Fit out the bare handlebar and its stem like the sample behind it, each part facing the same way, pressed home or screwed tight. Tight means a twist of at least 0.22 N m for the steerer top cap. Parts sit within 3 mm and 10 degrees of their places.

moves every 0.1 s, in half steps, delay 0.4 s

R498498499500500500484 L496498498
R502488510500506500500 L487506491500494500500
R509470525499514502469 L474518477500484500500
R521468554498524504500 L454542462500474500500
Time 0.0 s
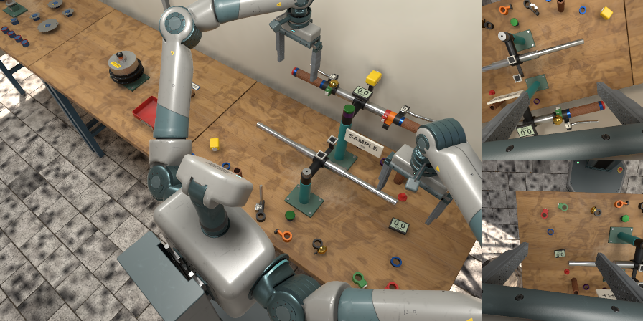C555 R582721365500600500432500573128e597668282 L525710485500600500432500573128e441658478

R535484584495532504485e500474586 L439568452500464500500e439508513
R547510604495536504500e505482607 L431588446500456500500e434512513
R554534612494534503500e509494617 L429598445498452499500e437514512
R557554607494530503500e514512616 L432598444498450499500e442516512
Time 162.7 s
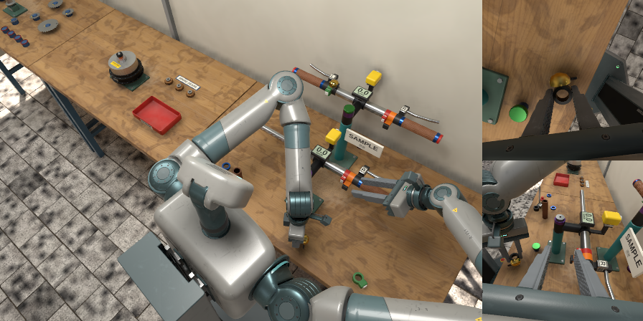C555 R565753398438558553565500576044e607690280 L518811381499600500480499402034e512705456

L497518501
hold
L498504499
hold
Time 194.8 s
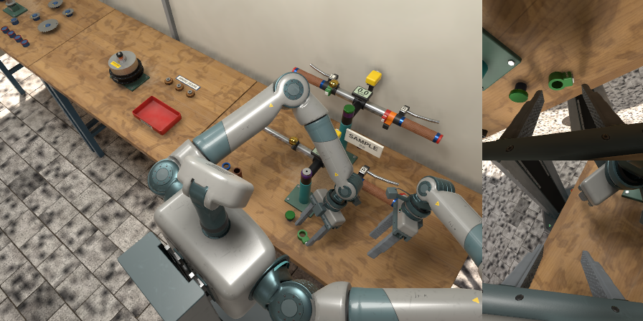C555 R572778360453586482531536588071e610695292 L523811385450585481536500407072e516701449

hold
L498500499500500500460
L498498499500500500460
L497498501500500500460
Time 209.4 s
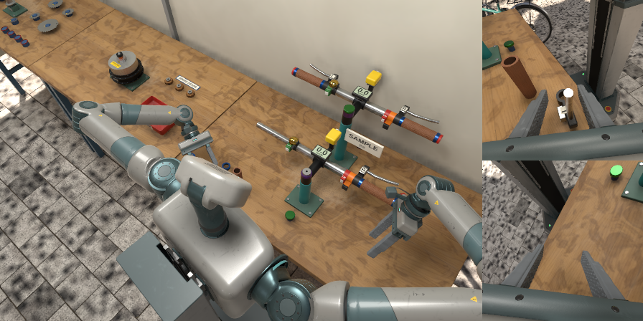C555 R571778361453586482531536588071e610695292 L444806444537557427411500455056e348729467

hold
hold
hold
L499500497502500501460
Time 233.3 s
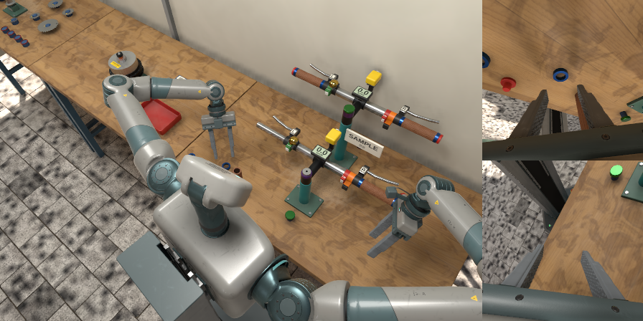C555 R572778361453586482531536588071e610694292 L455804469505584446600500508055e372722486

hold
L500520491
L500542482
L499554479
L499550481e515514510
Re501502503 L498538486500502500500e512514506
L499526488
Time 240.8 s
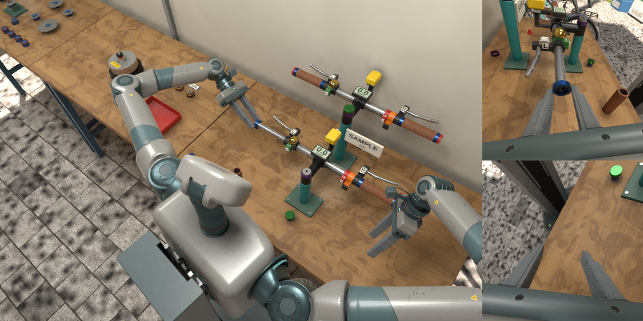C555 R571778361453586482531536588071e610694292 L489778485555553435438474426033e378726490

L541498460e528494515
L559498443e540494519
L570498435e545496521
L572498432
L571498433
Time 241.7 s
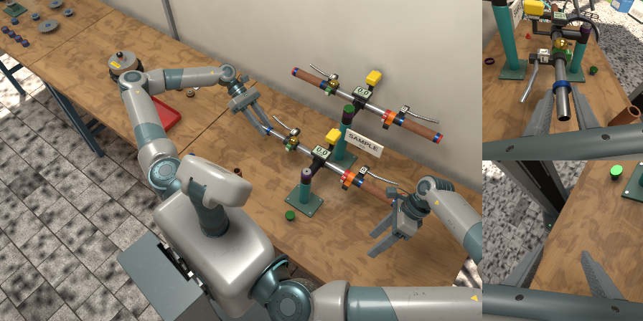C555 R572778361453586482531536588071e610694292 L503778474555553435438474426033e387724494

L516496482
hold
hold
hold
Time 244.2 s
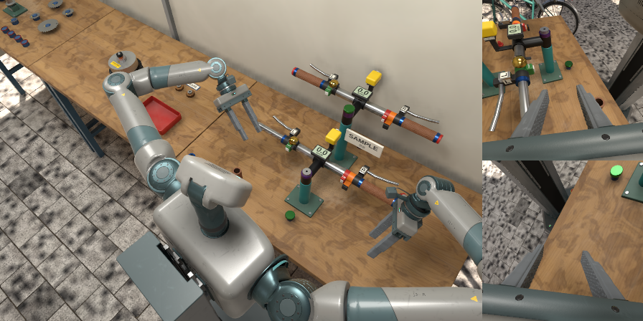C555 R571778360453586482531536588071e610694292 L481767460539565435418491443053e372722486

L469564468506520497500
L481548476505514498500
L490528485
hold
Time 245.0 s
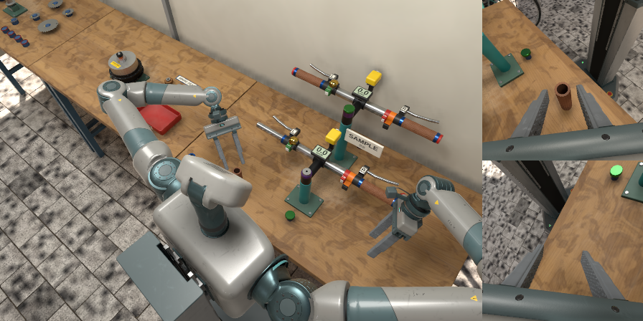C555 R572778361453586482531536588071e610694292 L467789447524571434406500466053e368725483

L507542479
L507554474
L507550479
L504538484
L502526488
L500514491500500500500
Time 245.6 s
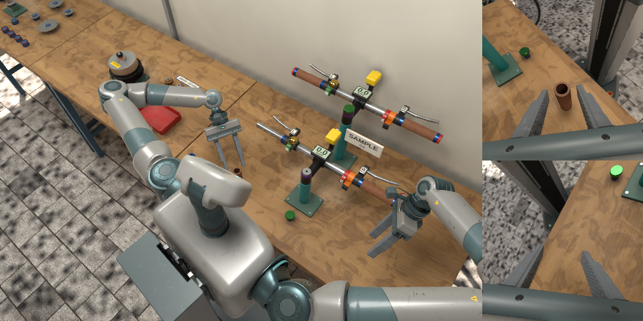C555 R572778360453586482531536588071e610694292 L468793445524571434406500467053e369726485

L501506494
hold
L499498497500500500460
L498498499500500500460
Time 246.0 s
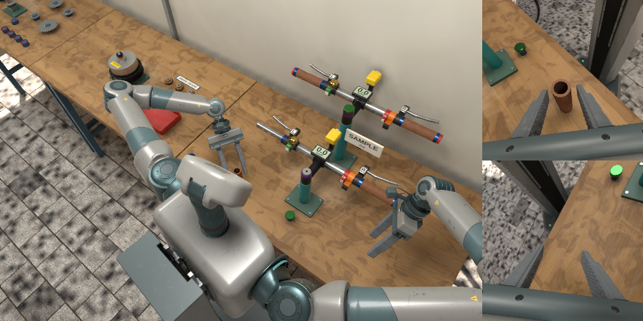C555 R572778361453586482531536588071e610694292 L469800442524571434406500467053e371728486

L498498499500500500462
hold
hold
hold
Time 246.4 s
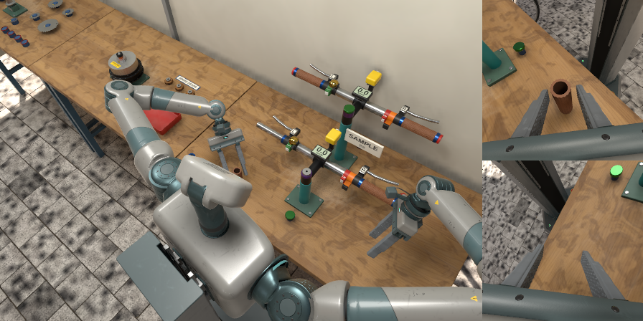C555 R572778361453586482531536588071e610694292 L469800442523571433406500467032e371728486

hold
L499478497
L499458497500498500500
L500448500500492500500
L501452507501486503500
L500464518500474504500
L500474530500464504500
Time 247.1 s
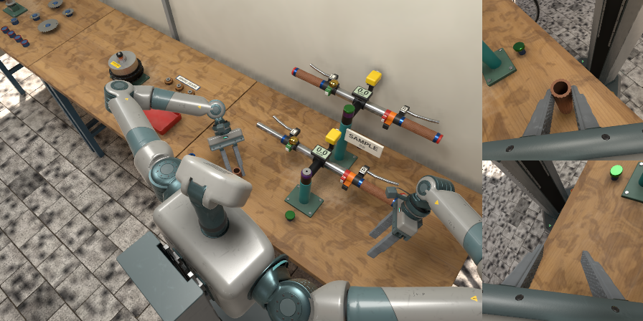C555 R572778361453586482531536588071e610694292 L469799442524571433406500466032e370727485

L500482538497456505500
L498484542495454504500
L500486543494454503500
L500488543492454503500
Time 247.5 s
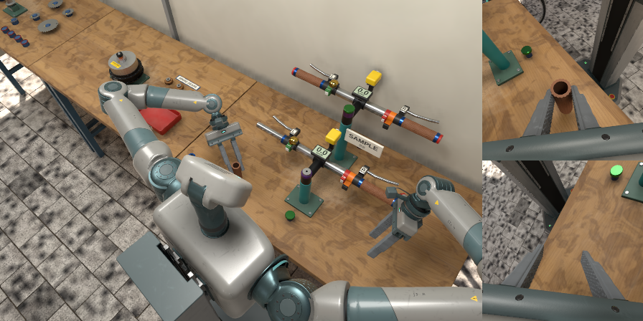C555 R572778360453586482531536588071e610694292 L469791444529572436410498457032e365726481

Re501500503 L500488543491452500500e453508460
L498490542489452499500
L499488540488454498500
L499490540485456499500
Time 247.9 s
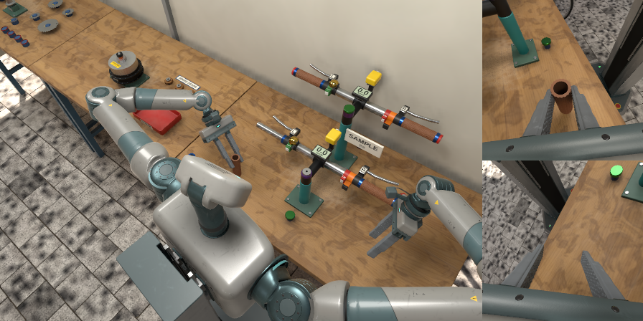C555 R571778360453586482531536588071e610694292 L469789452543571444425495435032e356726475

L499490540483456498500
L499490540482456495500
L499488540479456493500
L499488540478458491500
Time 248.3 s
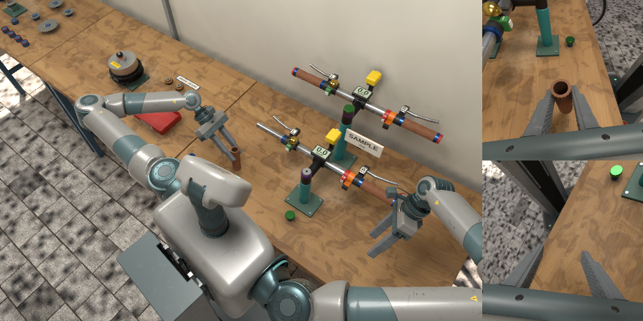C555 R571778360453586482531536588071e610694292 L469787459558567454446489417032e348727467

L499488540478460491500e477508470
L500490538476460490500e481512472
L500488538474462489500e482510475
L498488538472462488500e485510476
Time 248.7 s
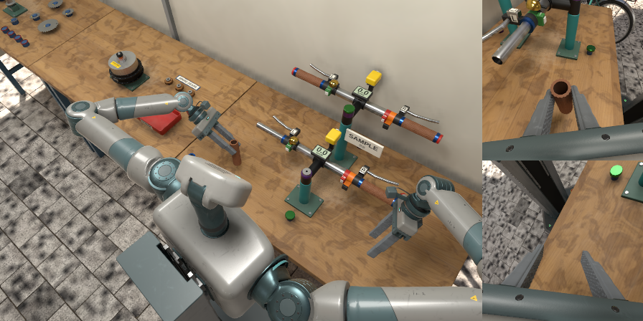C555 R572778361453586482531536588071e610694292 L469786466570560463468480407032e343727461

L498488539471464487500e485516476
L498488538469466486500
L498486538468468483500
L498488539468470483500
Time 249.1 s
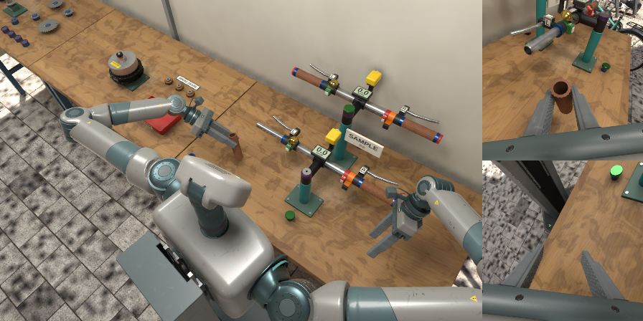C555 R572778361453586482531536588071e610694292 L469784473581551472488467406032e339729456

L498488539466472482500
L498488539467474481500
L496488538465474480500
L496486538464476479500
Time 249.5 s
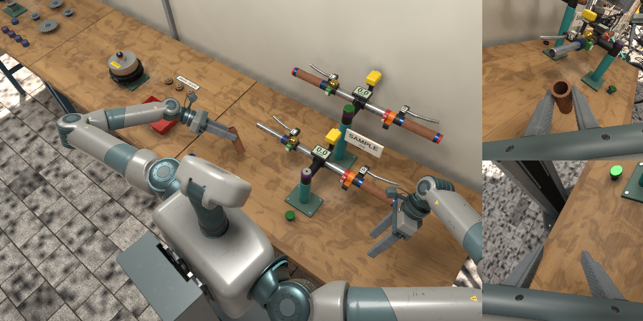C555 R571778361453586482531536588071e610694292 L469782480590539481503451413032e337732452

L496486538464478479500
L498486539463480476500
L498486539463482476500
L497486541463486476500
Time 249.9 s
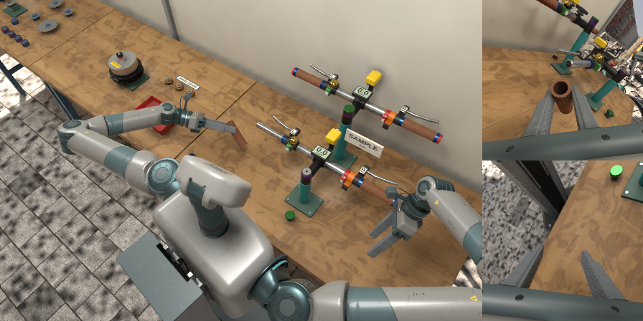C555 R572778361453586482531536588071e610694292 L468781487596525489509433426032e336738449

L497486541461488475500e512548499
L496486538464490474500e513540505
L497486532467492476500e516492529
L497488528472494481500e523444555
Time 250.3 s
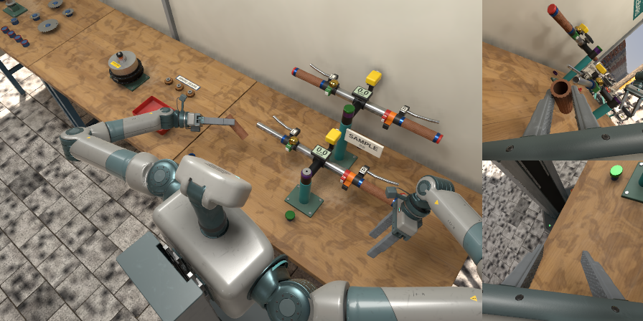C555 R572778361453586482531536588071e610694292 L468779494599510496506418444032e337745448

L500490527475494483500e532428569
L501492528475496483500e540436570
L503490524478496482500e543448565
L505490516481498485500e537464551
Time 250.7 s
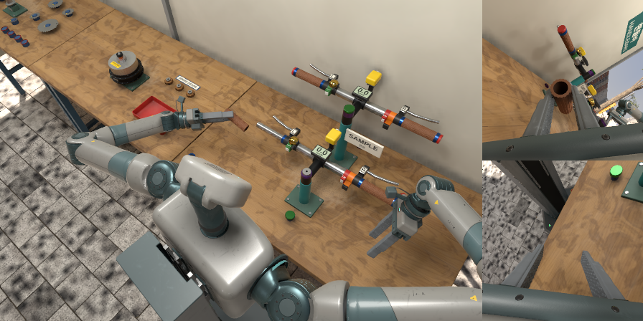C555 R571778361453586482531536588071e610694292 L467777501600495501496407463032e339745452

L505492507486498488500e528474537
hold
hold
hold
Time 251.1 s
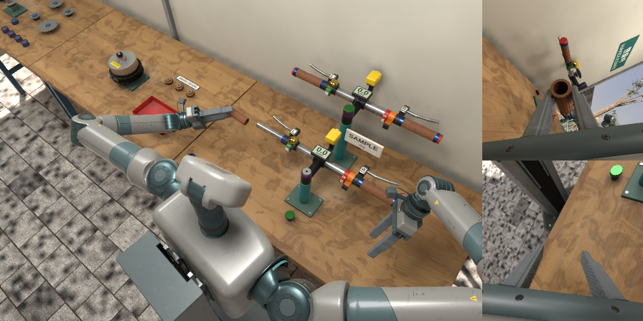C555 R572778361453586482531536588071e610694292 L467776506599485504486404476032e345736463

hold
L516498483
L532498469e518490521
L544498460e525484529
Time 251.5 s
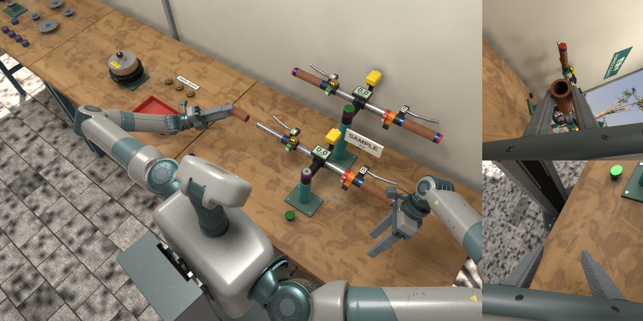C555 R571778361453586482531536588071e610694292 L468775507598481506483403480032e347734465

L544498460e530480534
L535498467
L527498474
L519496481
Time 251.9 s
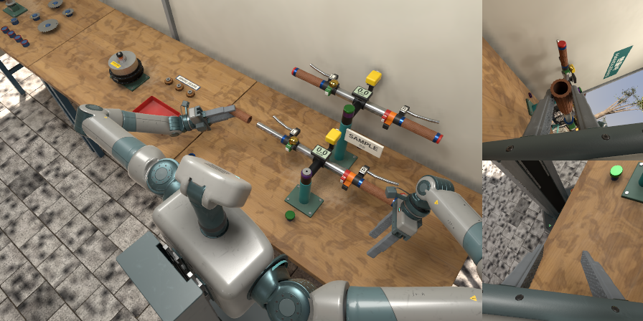C555 R571778361453586482531536588071e610694292 L472775503598481506483403480032e349733467

L515498485
L512498486
L512498486
hold
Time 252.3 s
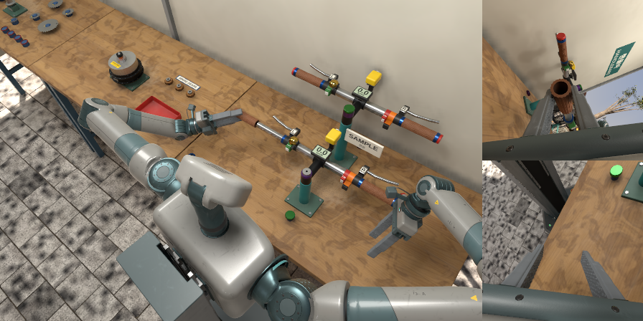C555 R572778361453586482531536588071e610694292 L477775499598481506483403480032e352731471

hold
hold
hold
L519496481
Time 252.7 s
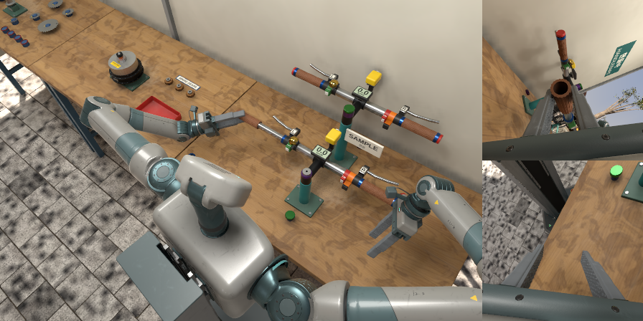C555 R572778361453586482531536588071e610694292 L479775497598481506483403480032e353731472

L537496463
L556498448
L565498441e553500541
Re501504503 L566498438500502500500e549512537
L564498439e547520531
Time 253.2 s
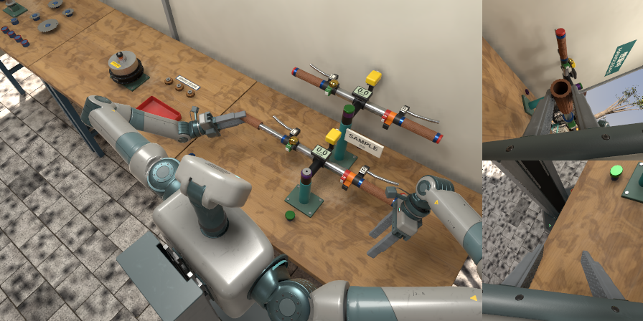C555 R571778361453586482531536588071e610694292 L482775495598481506483403480032e355730474

L559498443
L556498446
L546498456
L529498470
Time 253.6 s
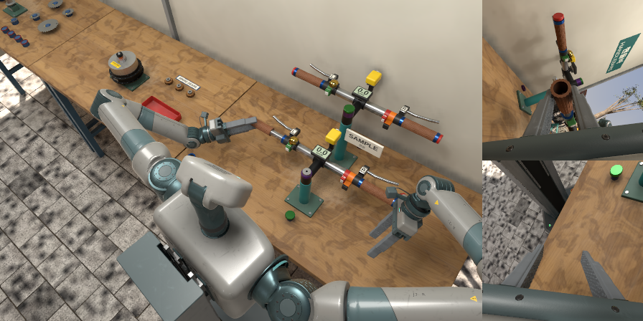C555 R572778361453586482531536588071e610694292 L492775486598482506483403480032e362731480

hold
hold
hold
hold
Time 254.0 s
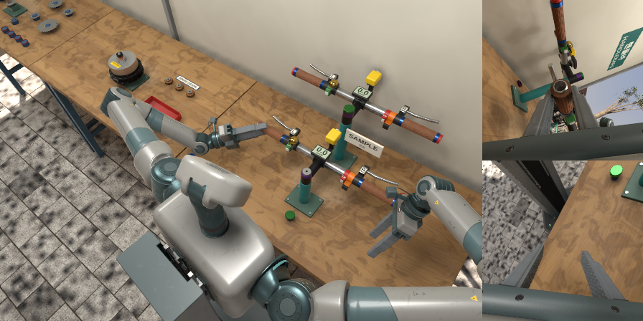C555 R572778361453586482531536588071e610694292 L501775479598481506483403480032e369734484

L502498492
L500498496500500500510
L500498496500500500508
hold
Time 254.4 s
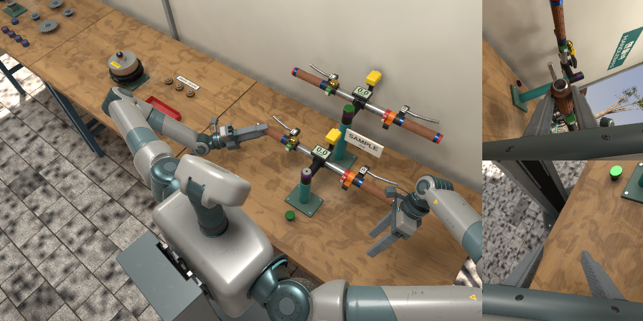C555 R571778361453586482531536588071e610694292 L501775479598481506483403480032e369734484

hold
L493498501
L471502499
L448506495
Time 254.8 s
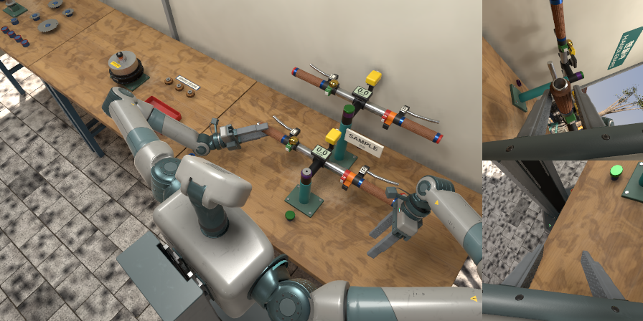C555 R572778360453586482531536588071e610694292 L501775478598481506483403481040e370734484

L431510493499502502500
L425512492502506505507
L425514492504514513500
L425518492509522521506
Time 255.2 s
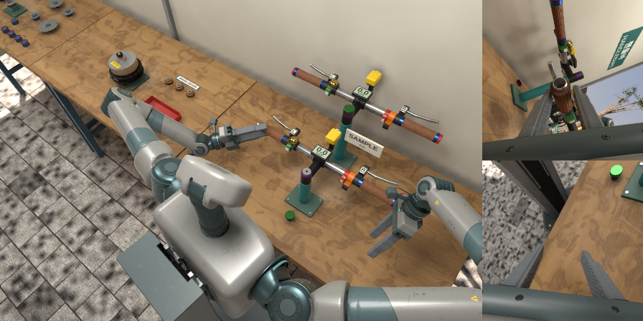C555 R572778361453586482531536588071e610694292 L497776479598481506483403481040e366734482

L425520492515526528500
L424522494518530530504
L423522496522530532500
L423524496525532529500
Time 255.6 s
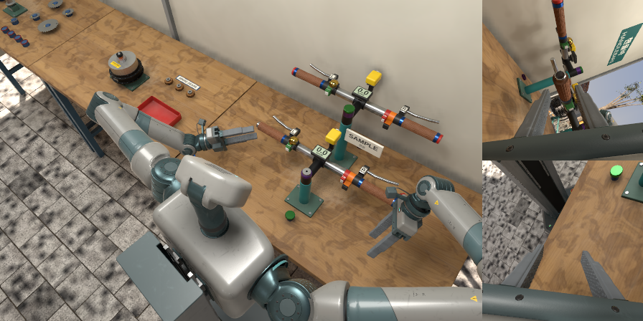C555 R571778361453586482531536588071e610694292 L484778477599487499487403480051e355729474

L425524497528532528500
L428524496529532526500
L429522497532530526500
L429522497533528524500
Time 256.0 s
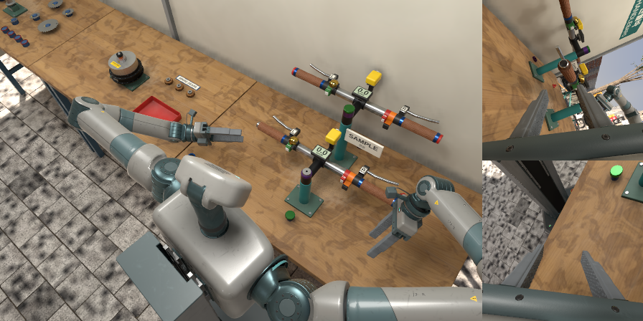C555 R571778360453586482531536588071e610694292 L471782477598506482500405469055e345723464

L433520499535528523500
L436520498536528521500
L437520499537526519500
L439520500537524519500
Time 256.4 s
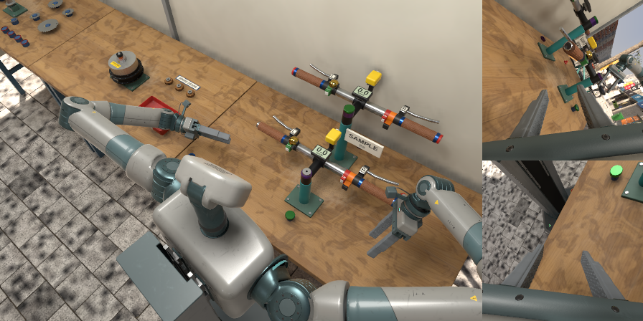C555 R572778361453586482531536588071e610694292 L459786477591525468507413452055e342717460

L441518501537524519500
L443518502539524520500
L444518503540524519500
L446518504540524519500
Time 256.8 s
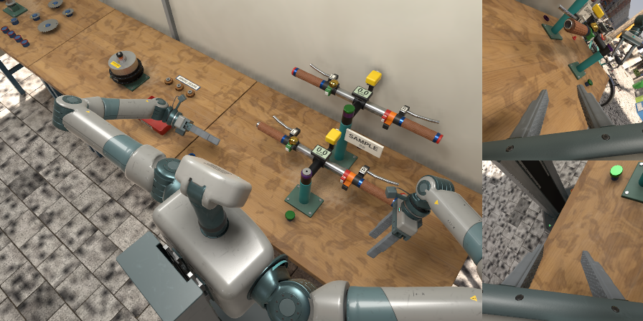C555 R571778361453586482531536588071e610694292 L448790477581544462508426433055e340713456

L446518504539524520500
L447518506539524520500e491476479
L447518506539522520500
L449518507539522520500
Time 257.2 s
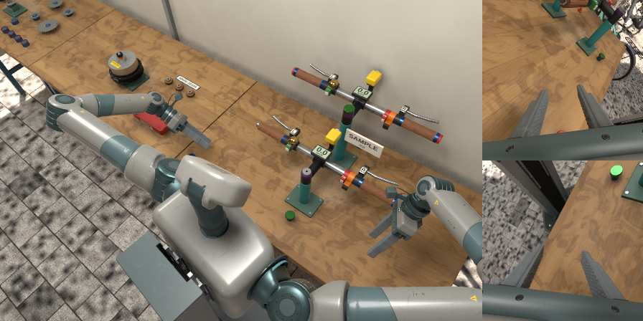C555 R571778361453586482531536588071e610694292 L439793478570561463505445417055e338707453

L449518507539522520500
L449518507538522522500
L451520508536520521500
L455520508536520521500
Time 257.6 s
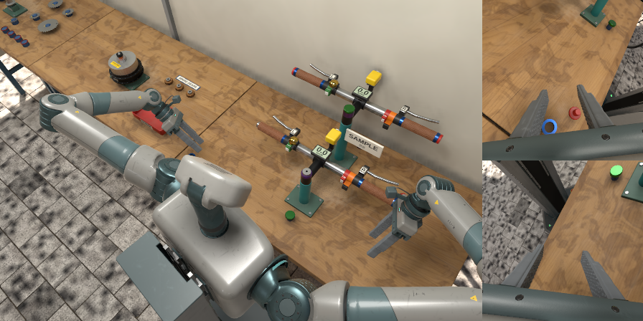C555 R571778361453586482531536588071e610694292 L430797479557577471499465406055e337703448

L463520506533518519500
L470518505527516517500
L480514503520512513500
L487510502513508509500
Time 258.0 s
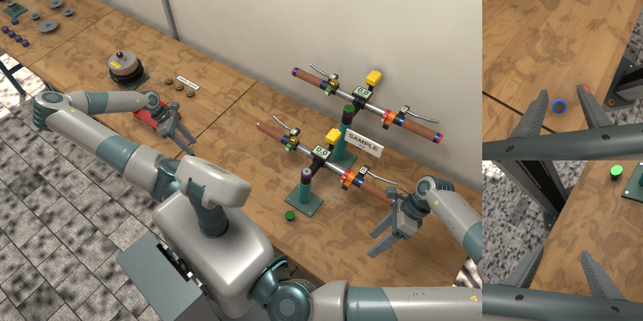C555 R572778361453586482531536588071e610694292 L421801480544588483490486402055e336697445

L496506500509504505500
hold
hold
hold
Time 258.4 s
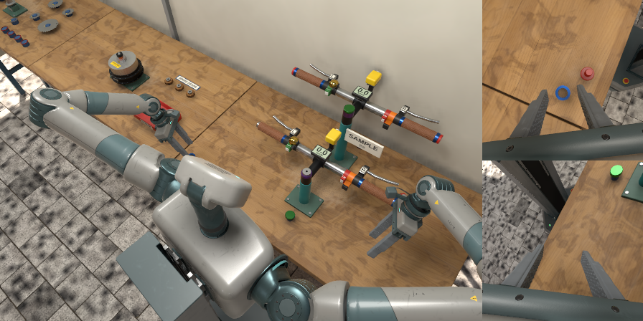C555 R572778361453586482531536588071e610694292 L417804481535593492482498402055e337693445

hold
L502522496
L505546496
L507558495
L507554495
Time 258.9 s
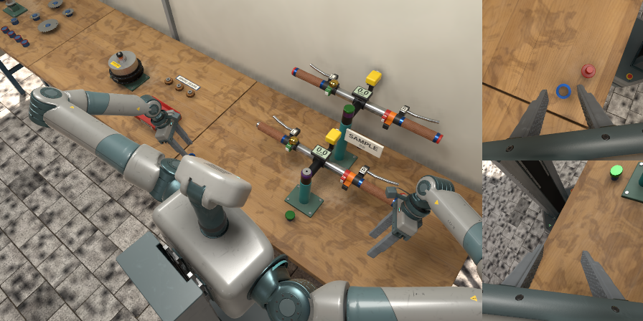C555 R572778361453586482531536588071e610694292 L417804482534594494482500402055e338692445

L506540497
L505528496
L502514496
hold
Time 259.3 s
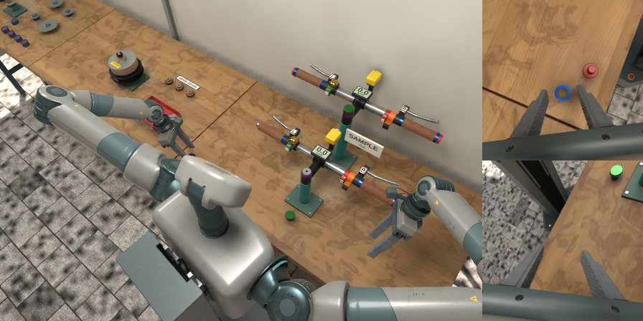C555 R572778361453586482531536588071e610694292 L418813481534594493482500402055e340696450

hold
L499498497499500502460
L501498498499500502460
L501498498500500500460
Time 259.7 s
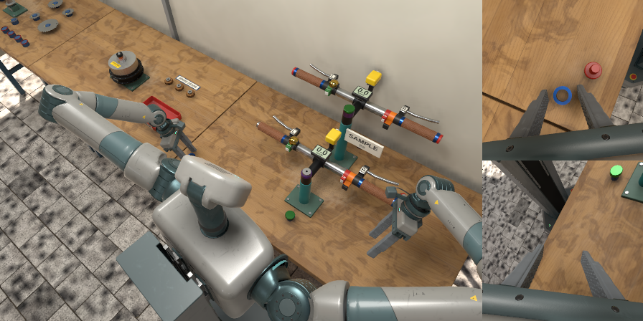C555 R571778361453586482531536588071e610694292 L419817481534594494482500402055e341698452

hold
hold
hold
L499476497
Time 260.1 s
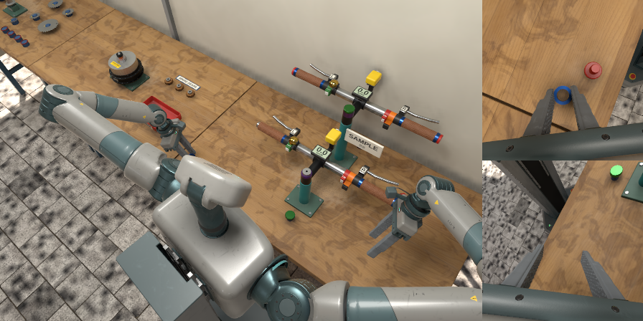C555 R572778361453586482531536588071e610694292 L419817481533594493482499402031e341698453

L501454498
L513438500493498492500e486494475
L531434501485498481500e483514477
L554440505477498470500
L568446508474498464500
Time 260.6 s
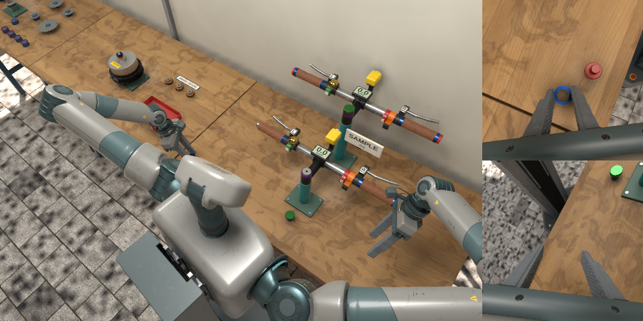C555 R572778361453586482531536588071e610694292 L419815481534594493482500402031e340696451

L576454510470498462500
L579456509469498459500
L579458509469498459500
L576460510469498459500
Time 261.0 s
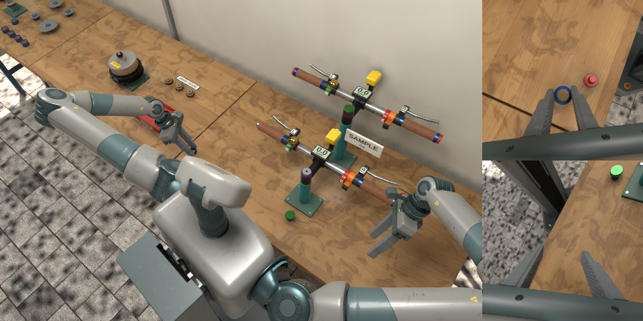C555 R572778360453586482531536588071e610694292 L425805482544589486483493402031e338700449

L574462509468498461500
L572462508468498461500
L572462508468500461500
L570462509468500461500
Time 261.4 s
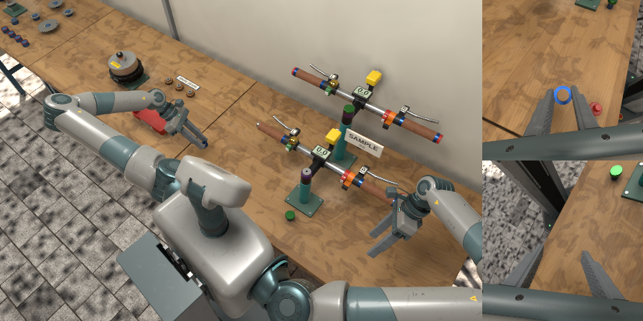C555 R572778361453586482531536588071e610694292 L438798484563572472480480404031e339710454

L570462509468500461500
L570462509468500461500
L570464509468500463500
L570464509468500463500
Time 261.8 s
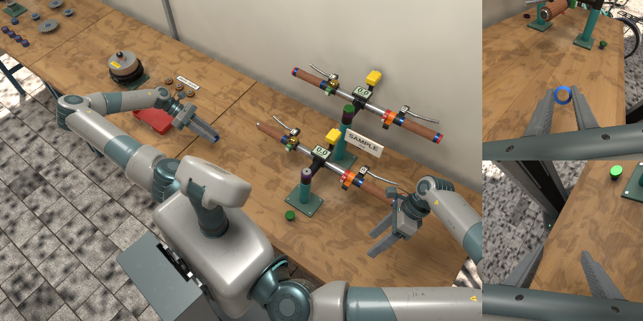C555 R571778361453586482531536588071e610694292 L450791486577549460474467409031e344718463

L570462509468500463500
L571462508468502461500
L571462508468502461500
L571466506469502464500
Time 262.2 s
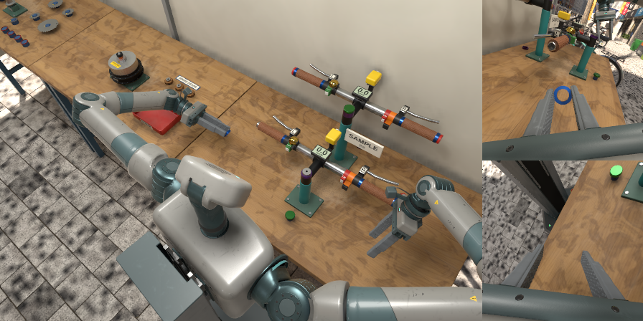C555 R571778361453586482531536588071e610694292 L462785488585522453465457417031e353725472

L565470505474502468500
L556474500478502473500
L543480495482500479500
L529486492488500485500e536520517
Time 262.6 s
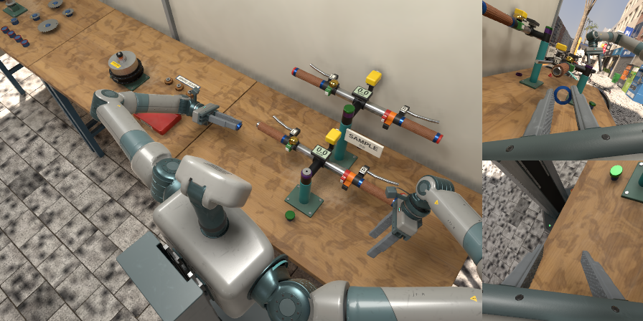C555 R572778361453586482531536588071e610694292 L475779490587493450454451426031e365733481

L515492492493500492500e527508514
Le516504508
hold
hold
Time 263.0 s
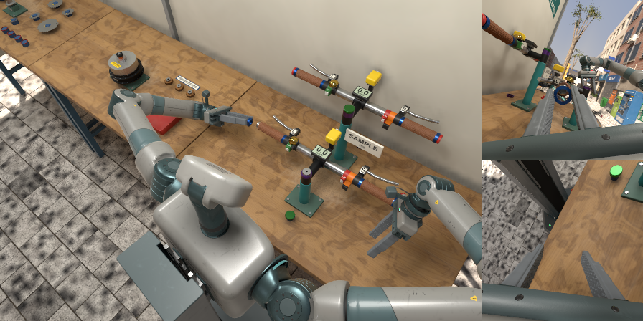C555 R572778361453586482531536588071e610694292 L484776491583474452445450433031e374739486

hold
L510496489
L520494479
L524494476
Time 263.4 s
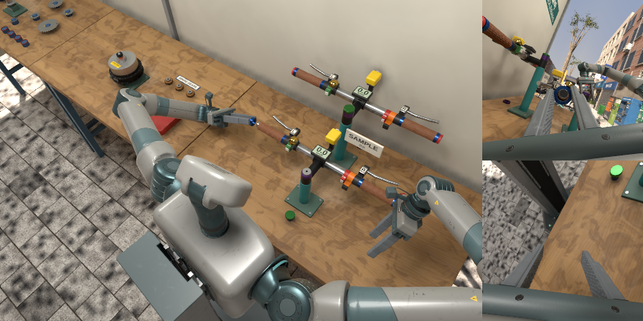C555 R572778361453586482531536588071e610694292 L485775490583470452444450434031e375739487

L521496477
L516498482500502500500
L513498484
L509498487
